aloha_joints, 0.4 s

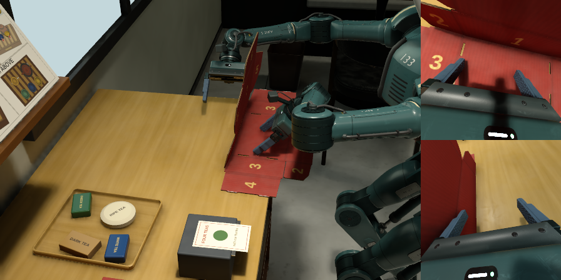R joints 78 29 -76 58 -53 68 -72, 598 -68 865, 0 81 -59, 100 0 0, 110. L joints 93 26 -108 121 -139 80 -77, 469 54 818, 67 -3 -74, -4 -100 0, 110. Torso joints 269. Base. Camera 357 1251 1644, 18 -80 -57, -98 -20 -3
[1.632, 0.456, -1.887, 2.111, -2.422, 1.400, -1.349, 1.00, 1.353, 0.499, -1.332, 1.015, -0.924, 1.189, -1.259, 1.00, 0.269, 0.000, 0.000, 0.000]

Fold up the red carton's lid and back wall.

[1.617, 0.448, -1.896, 2.090, -2.407, 1.390, -1.354, 1.00, 1.250, 0.513, -1.203, 0.847, -0.798, 1.204, -1.443, 0.59, 0.269, 0.000, 0.000, 0.000]
